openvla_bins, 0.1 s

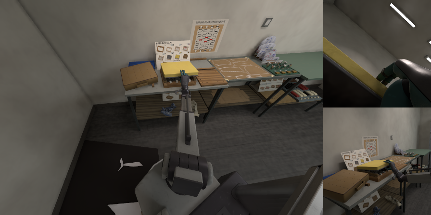R 188 -328 1039, -13 -81 57, 2 -58 -82, 48, tips 14 13 122, 23 76 123, 6 75 123, -8 29 67, -17 31 58. Base. Camera 1514, 0 -65 -76

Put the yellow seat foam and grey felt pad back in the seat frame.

128 130 129 128 129 128 178 128 125 128 128 131 128 128 131 128 128 128 131 128 128 129 128 128 128
